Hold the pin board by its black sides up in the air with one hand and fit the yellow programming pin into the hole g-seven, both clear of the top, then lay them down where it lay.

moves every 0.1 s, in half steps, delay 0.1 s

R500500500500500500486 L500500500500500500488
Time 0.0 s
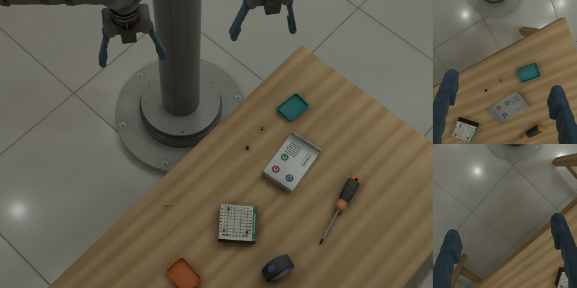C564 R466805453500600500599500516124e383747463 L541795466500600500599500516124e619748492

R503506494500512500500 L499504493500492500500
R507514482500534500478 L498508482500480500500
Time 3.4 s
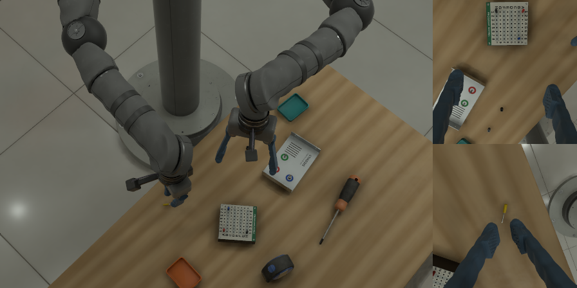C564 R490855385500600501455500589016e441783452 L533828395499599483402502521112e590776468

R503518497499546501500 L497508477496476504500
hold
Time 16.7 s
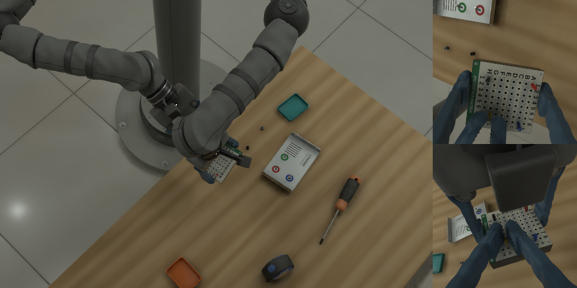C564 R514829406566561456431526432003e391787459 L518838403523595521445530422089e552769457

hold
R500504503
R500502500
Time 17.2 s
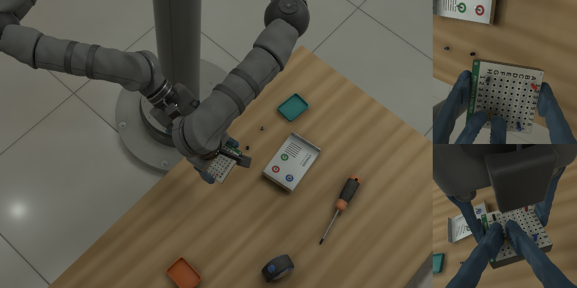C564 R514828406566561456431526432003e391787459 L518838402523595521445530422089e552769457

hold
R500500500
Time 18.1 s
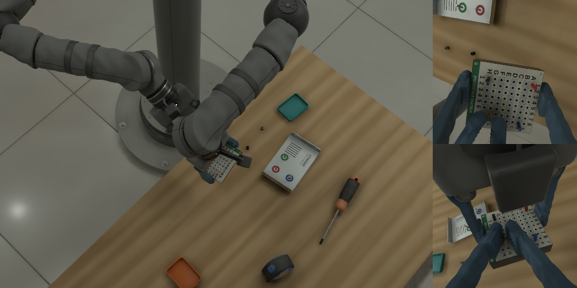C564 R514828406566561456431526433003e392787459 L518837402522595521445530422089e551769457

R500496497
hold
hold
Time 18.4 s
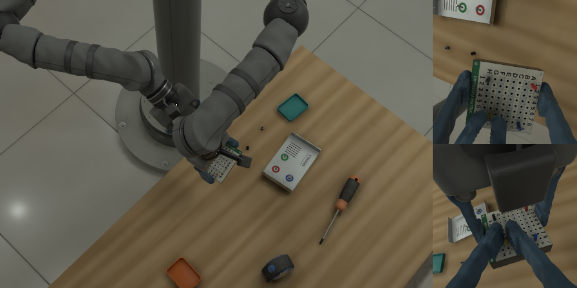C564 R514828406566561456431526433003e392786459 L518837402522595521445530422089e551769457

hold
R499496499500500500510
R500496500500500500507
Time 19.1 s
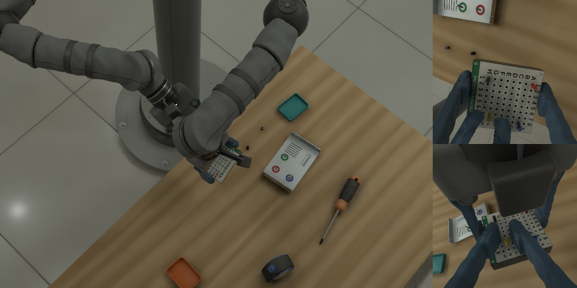C564 R514827405566561456431526433013e392786459 L518837402522595521445530422089e551769457

hold
R497494500
R493484501
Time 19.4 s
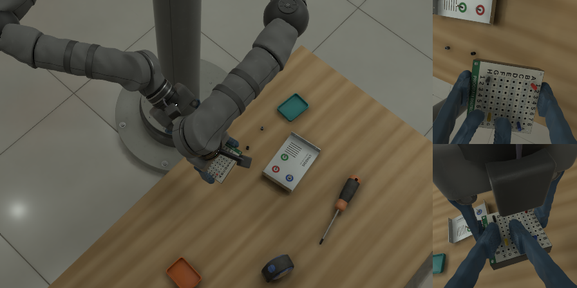C564 R514827405566561456431526433013e392786459 L518837402522595521445530422089e551769457

R483470500 L503504494499508504500
R473460502 L503506489497518509500
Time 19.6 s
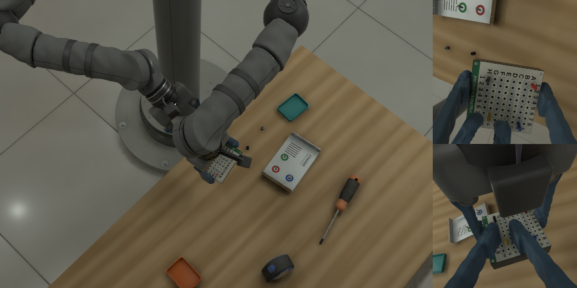C564 R514826405566561456431526433013e391785459 L518837402522595521445530422089e551769457

R451452505501500504500 L506508483494528511500
R431448510506500508500e448442516 L506506477492536514500
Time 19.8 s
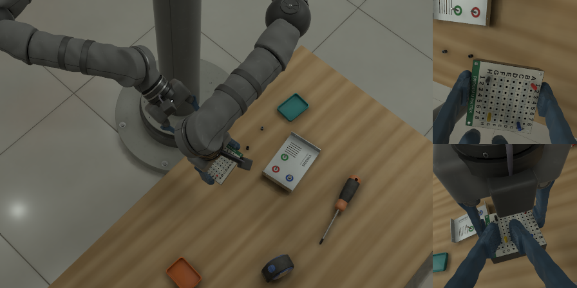C564 R511822405566561456431526433013e389784459 L519838401521596519439528426089e552769457

R410454518513500518500e445424519 L508506472490540516500
R400466522519500527537e452414517 L511506469490542516500
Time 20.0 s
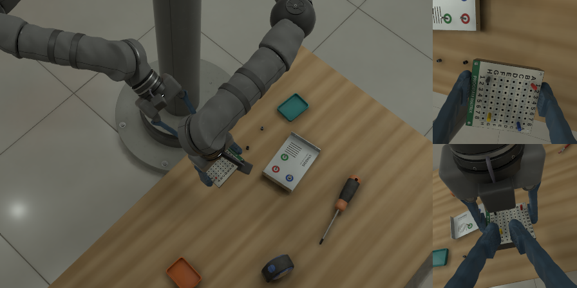C564 R505818406564564457430525433013e385780461 L519839399519597514430523432089e555770457

R398476523523500534500 L511508463490542516500
R404480523524498535500 L511508460489544514500
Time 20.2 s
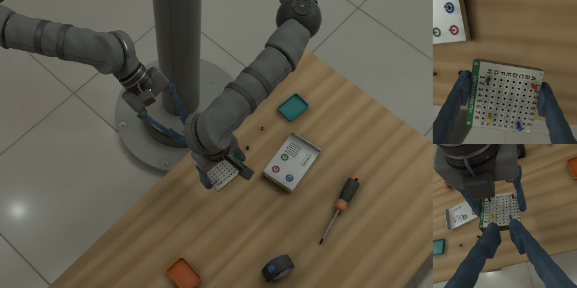C564 R496815408558571460428523435013e380773462 L520839397516598509421518441089e558770458

R420480522523498531500 L514508457489544511500
R436482516517500525500 L515508456487544510500
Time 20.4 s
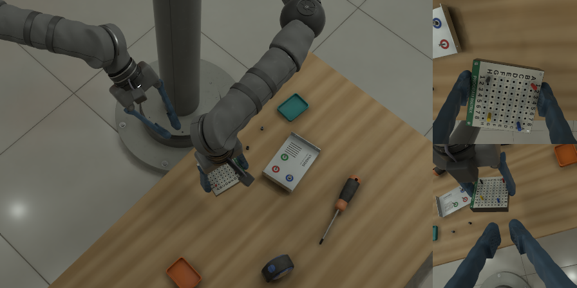C564 R488813410551579466426520436020e378766464 L521840393512599505414513452089e561771458

R462488510511500517500 L514510455487544510500
L514512452486544509500
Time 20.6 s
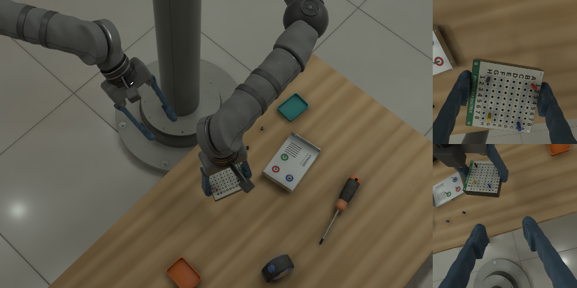C564 R483811412546583469425518437050e376761465 L522841389510600500408509463089e563772458

L515514450486544509500
R500500500 L515518448484542507500
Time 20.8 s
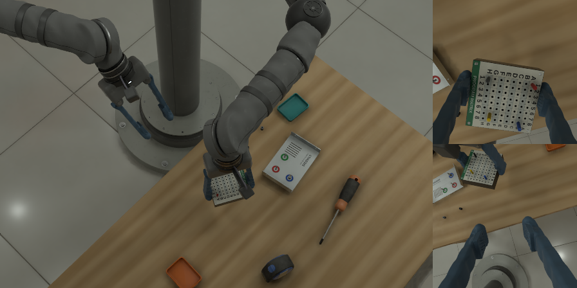C564 R481811412544585471424517437050e376759465 L524842385507600495403505475089e564773459

L518524442483542506500
L521536436483542506500
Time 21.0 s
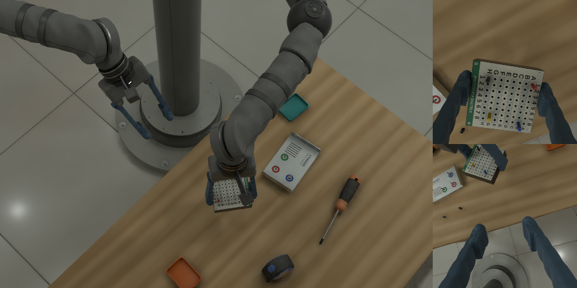C564 R481811412544585471424517437050e377759465 L525844381504599490401502488089e565774459

L522550435486532503500
L519562438490522501500
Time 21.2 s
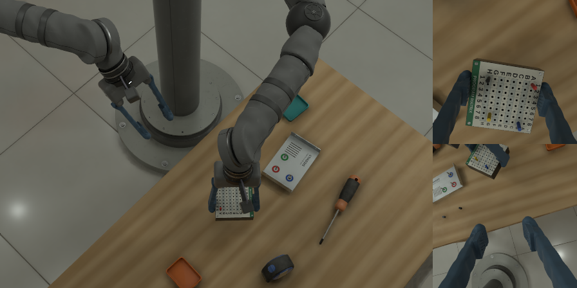C564 R481811412544585471424517437050e377759465 L527847375500599485400500500089e565776459

L514564455
L508558472
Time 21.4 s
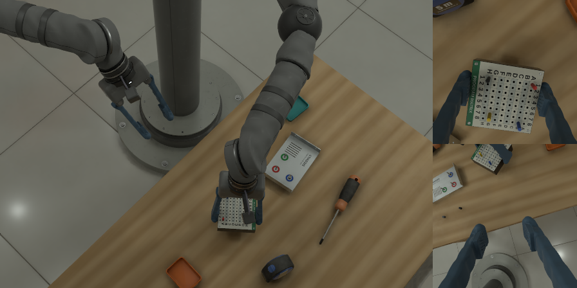C564 R481811412543585471424517437050e377759464 L529852370499599483400500506089e560778459

L506544486
L501532493
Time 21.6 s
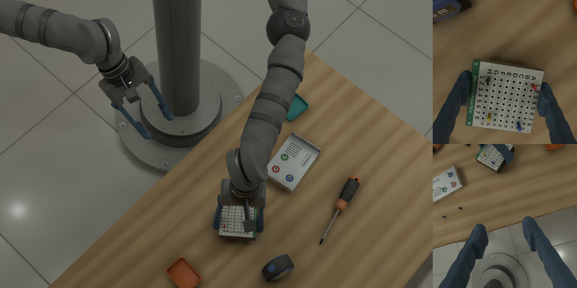C564 R481811412543585471424517437050e377759464 L529857368499598483400500507089e554781459

L500520497
L500512500
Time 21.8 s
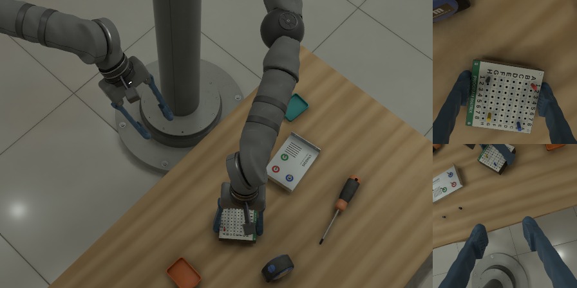C564 R481811412543585471424517437050e377759464 L529860367499598482400500507089e551782459

L500506500
hold
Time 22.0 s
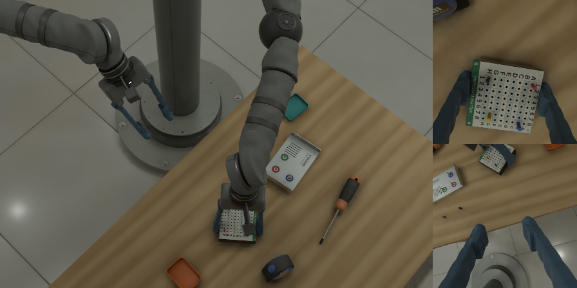C564 R481811412543585471424517437050e377759464 L530861367499598482400500507089e550783459

hold
hold
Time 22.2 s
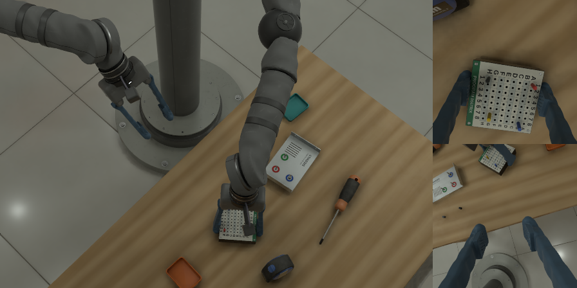C564 R481811412544585471424517437050e377759464 L529861367499598482400500507089e550783459

L500502500500500500515
hold
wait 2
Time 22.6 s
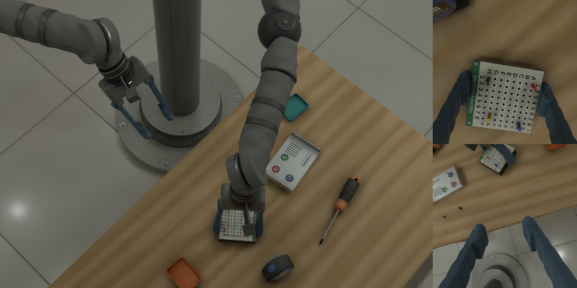C564 R481811412544585471424517437050e377759465 L529861367499598482400500507089e550783459

hold
hold
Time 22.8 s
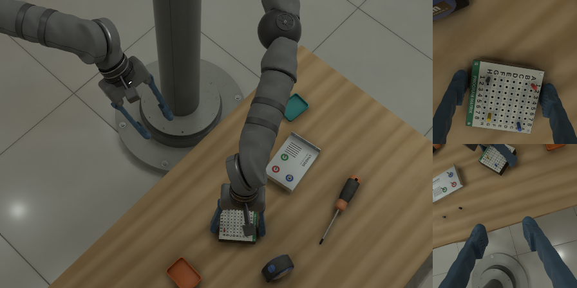C564 R481811412544585471424517437050e377759465 L529861367499598482400500507102e550783459

L500494500500500500508
L500488500
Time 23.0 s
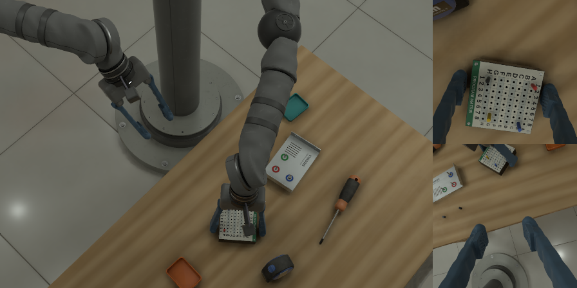C564 R481811412544585471424517437050e377759465 L529861367499598482400500507109e550783459

L501474501
L500462503
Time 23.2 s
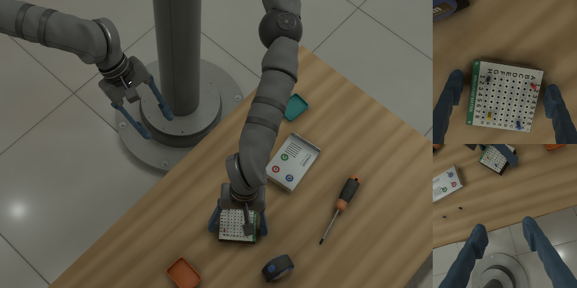C564 R481811412544585471424517437050e377759465 L529860367499598482400500507112e550783459

L500442506
L501424507
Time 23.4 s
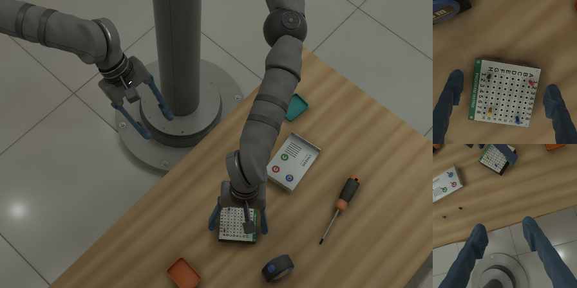C564 R481811412544585471424517437050e377759465 L530857367499598482400500507112e553782459

L500410508
L500408508
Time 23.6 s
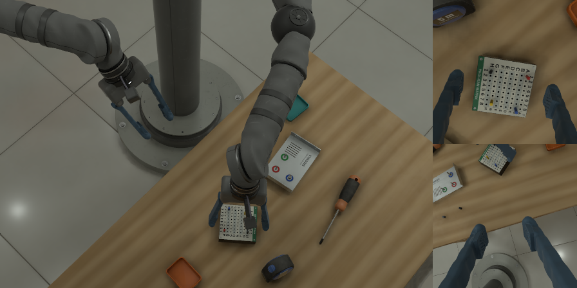C564 R481811412544585471424517437050e377759465 L530850368499598482400500507112e557779458

L500418508
L500430508
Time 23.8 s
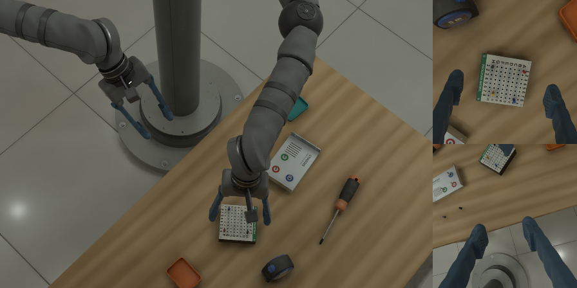C564 R481811412544585471424517437050e377759465 L529842369499598482400500507112e560774458

L500452506
L500474503
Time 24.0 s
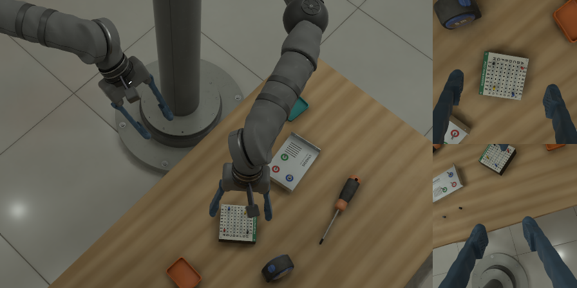C564 R481811412544585471424517437050e377759465 L530836369499598482400500507112e562771458

L501490501
hold
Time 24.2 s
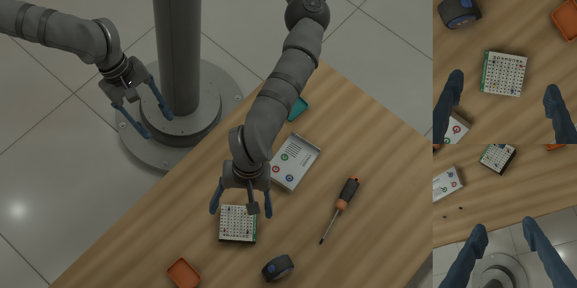C564 R481811412544585471424517437050e377759465 L529834370499598482400500507112e563769458

hold
hold
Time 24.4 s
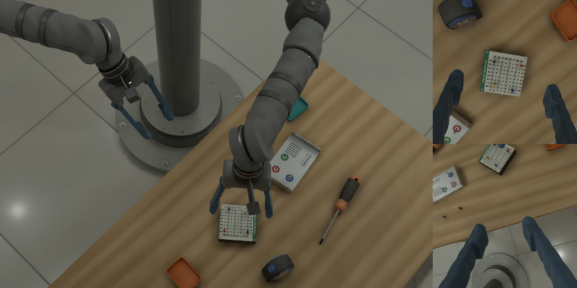C564 R481811412544585471424517437050e377759465 L530834370499598482400500507112e563769458

hold
hold
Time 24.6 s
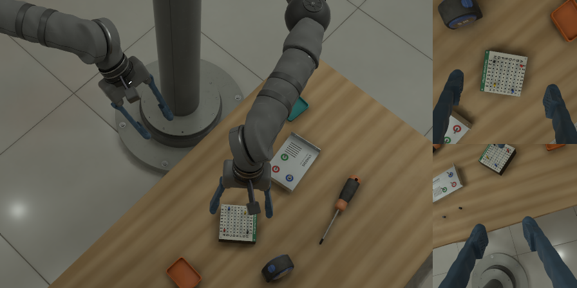C564 R481811412544585471424517437050e377759465 L530834370499598482400500507112e563769458

hold
hold
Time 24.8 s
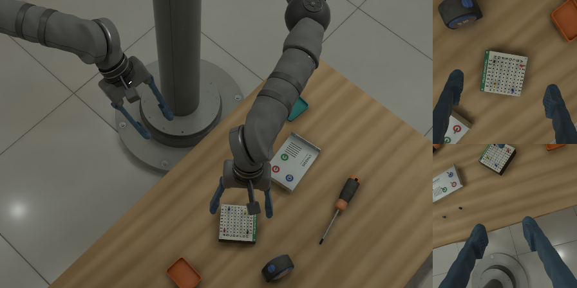C564 R481811412544585471424517437050e377759465 L530834370499598482400500507112e563769458

hold
hold
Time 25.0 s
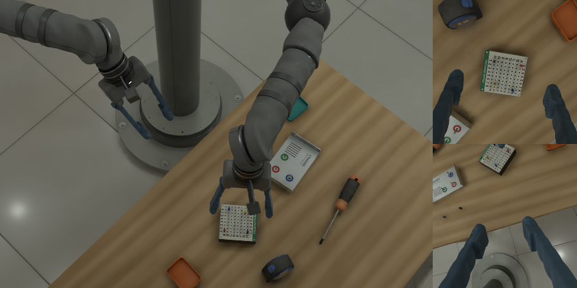C564 R481811412544585471424517437050e377759465 L530834370499598482400500507112e563769458

done
